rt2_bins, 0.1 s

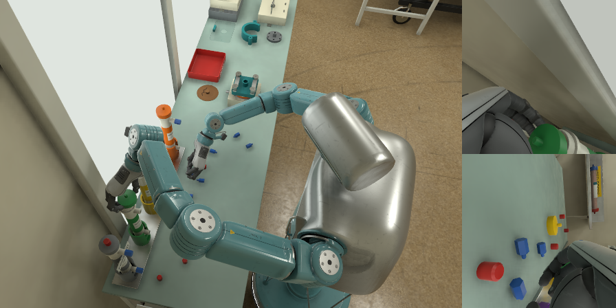R 588 -71 29, 56 25 -79, -40 91 1, 14, tips 18 26 107, 17 67 107, 6 44 74. L 619 222 312, -1 0 -100, -36 -93 1, 45, tips 15 -16 124, 21 -77 125, 4 -76 125. Base. Camera 194 563 1254, 18 -52 -83, -93 -36 3

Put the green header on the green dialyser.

0 128 128 128 128 128 128 216 128 128 128 128 128 128 128 128 128 128 129 127 128 128 128 175 128 128 128 128 128 128 128 128 128 128 128 128
